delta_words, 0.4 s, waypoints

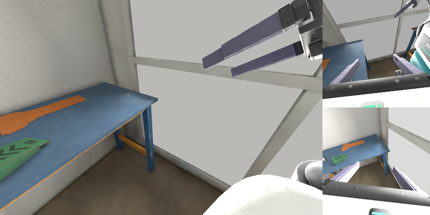R 155 63 292, -59 56 59, 80 28 53, 128. L -328 96 104, 60 50 62, 73 -3 -68, 128. Base. Camera 1186, 0 52 85, 100 0 0

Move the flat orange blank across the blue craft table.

R right 0 tipaway 0 L near 1 tipaway 0 B488501371
